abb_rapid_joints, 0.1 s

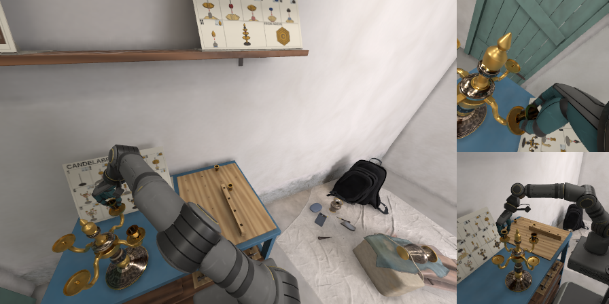R joints -60 37 -40 65 54 64 -60, 464 387 252, 0 0 -100, 26 97 0, 12, tips 13 21 105, 12 55 105, 6 38 53. Torso joints 459. Base. Camera 22 129 707, 76 -29 -59, -36 -93 0
MoveAbsJ [-59.6,37.2,-40.2,64.6,54.5,64.2,-59.9], vmax, fine, tool0;
g_MoveTo 12.4;
Set_thumb [13.0,21.2,104.6];
Set_index [12.5,54.9,105.3];
Set_middle [5.7,37.5,52.8];
Set_torso [458.5];
Set_base [0.0,0.0,0.0];

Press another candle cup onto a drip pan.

MoveAbsJ [-59.8,37.1,-40.0,65.8,54.6,63.3,-60.5], vmax, fine, tool0;
g_MoveTo 0.0;
Set_thumb [15.5,47.9,94.7];
Set_index [17.2,29.5,94.5];
Set_middle [5.7,37.1,53.1];
Set_base [0.1,-0.3,0.0];
